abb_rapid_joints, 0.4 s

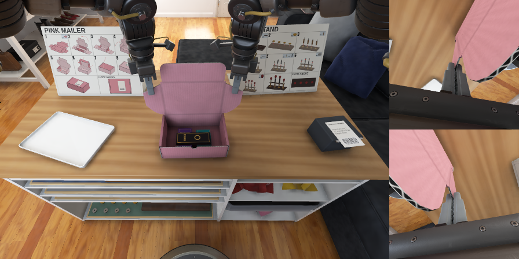R joints 116 6 -124 70 -69 34 -103, 624 -138 201, 0 0 -100, 97 -25 0, 2. L joints 116 8 -123 72 -70 33 -100, 617 147 201, 0 1 -100, -96 -29 0, 2. Torso joints 650. Base. Head 0 50. Camera 128 0 582, 64 0 -77, 0 -100 0
T_ROB_R: MoveAbsJ [115.6,6.3,-124.3,70.0,-69.1,34.2,-103.1], vmax, fine, tool0;
T_ROB_R: g_MoveTo 1.9;
T_ROB_L: MoveAbsJ [115.9,8.0,-123.4,72.4,-69.9,33.0,-100.2], vmax, fine, tool0;
T_ROB_L: g_MoveTo 1.9;
Set_torso [650.3];
Set_base [0.0,0.0,0.0];
Set_head [-0.1,50.1];

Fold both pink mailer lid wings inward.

T_ROB_R: MoveAbsJ [114.8,7.6,-118.7,74.2,-72.5,30.3,-65.2], vmax, fine, tool0;
T_ROB_R: g_MoveTo 0.0;
T_ROB_L: MoveAbsJ [115.3,9.3,-118.6,77.1,-72.1,29.6,-61.5], vmax, fine, tool0;
T_ROB_L: g_MoveTo 0.4;
